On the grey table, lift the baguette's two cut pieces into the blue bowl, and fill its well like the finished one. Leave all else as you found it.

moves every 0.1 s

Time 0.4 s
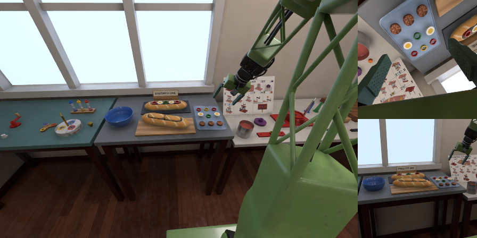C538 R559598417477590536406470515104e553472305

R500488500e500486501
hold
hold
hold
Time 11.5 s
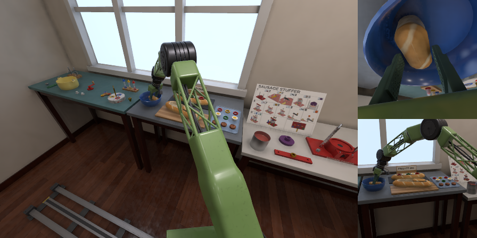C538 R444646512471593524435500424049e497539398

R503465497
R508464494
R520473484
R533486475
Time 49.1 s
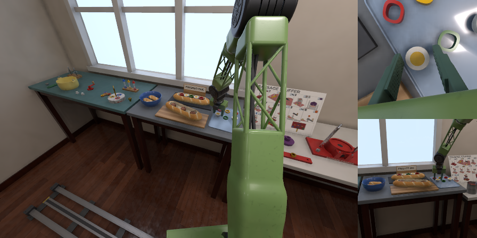C538 R571651457522594527577500436051e551501369

hold
hold
hold
hold
hold
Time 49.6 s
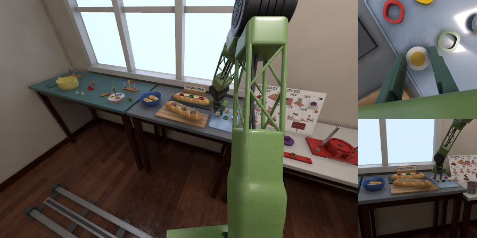C538 R571651457522594527577500436039e551501369

R500489500
R499477500
R493465500
R485460503
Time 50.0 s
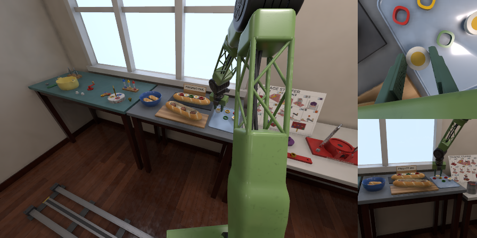C538 R569640457522594527577500436039e550497363

R471465506
R459477509
R452490511
R451496510
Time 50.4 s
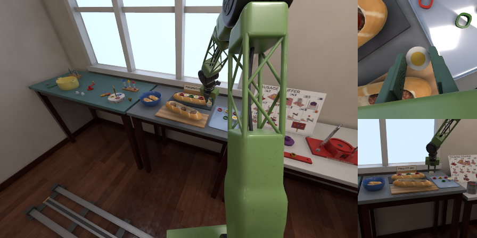C538 R553632460522594527577500436039e541494359

R450499510
R450500510
R450500510
R451500510
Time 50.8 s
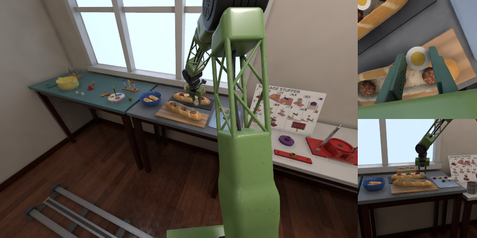C538 R529631465522594526577500436039e529496361

R450499510
R450499510
R450501510
R454503509
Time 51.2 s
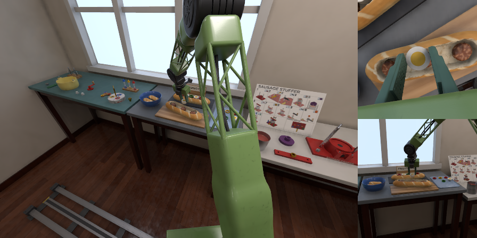C538 R507631470522594526577500436039e518500365

R466508507
R480512505
R491508502
R497502500
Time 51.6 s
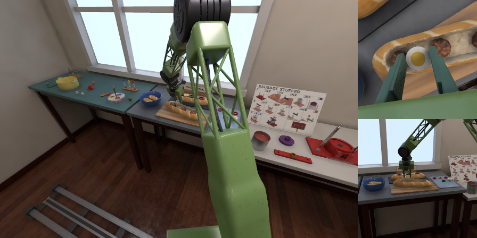C538 R499635472522594527577500436039e512504368

hold
hold
R501507500
R500513500
R500517500
